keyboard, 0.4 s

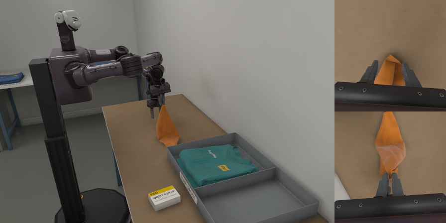R -61 603 1499, 5 98 17, -95 10 -29, 7. L -110 764 1678, 0 100 0, 85 0 53, 52. Base. Camera 1645, -2 40 92, 100 5 0

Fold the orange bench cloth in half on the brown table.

R> x3 L> d6 f38 s8 q1 z4
